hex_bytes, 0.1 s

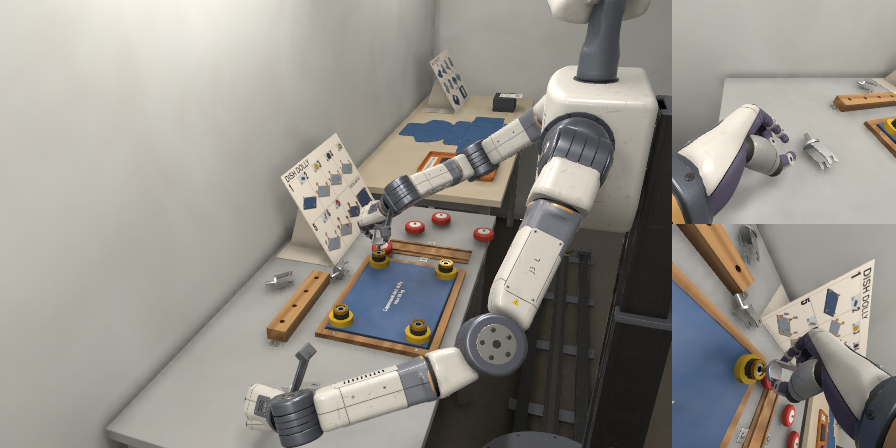R 86 739 1418, 24 87 44, -90 3 43, 15, tips 15 25 124, 15 66 125, 6 45 63, -10 42 56, -22 42 51. L -135 785 842, 24 71 66, 94 0 -34, 7, tips 15 -31 124, 16 -62 125, 7 -43 74, -10 -40 66, -21 -39 59. Base. Camera 847, -2 44 90, 100 4 0

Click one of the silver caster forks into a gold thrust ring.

80C802818800800800FFF800800800800800800800800800800800800800800800800800800800800800ED4800800800800800800800800800800800800800800800800800800
